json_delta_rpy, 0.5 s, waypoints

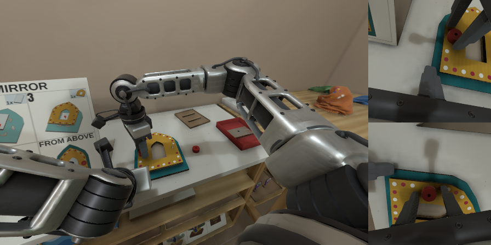R 442 -119 45, 1 0 -100, 100 3 1, 42. L 374 -61 23, 64 -21 -74, -31 -95 0, 0. Base. Head -37 32. Camera 112 -53 342, 68 -51 -53, -60 -80 0

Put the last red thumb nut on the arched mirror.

{"right": {"position": {"x": -14.4, "y": -32.6, "z": 24.5}, "rotation": {"roll": -0.3, "pitch": 0.3, "yaw": 28.1}}, "left": {"position": {"x": -0.3, "y": 0.3, "z": -2.5}, "rotation": {"roll": 0.3, "pitch": 0.5, "yaw": 0.0}}, "base": {"forward": -0.3, "left": 0.0, "turn_left": 0.0}, "head": {"pan": 0.7, "tilt": -0.1}}
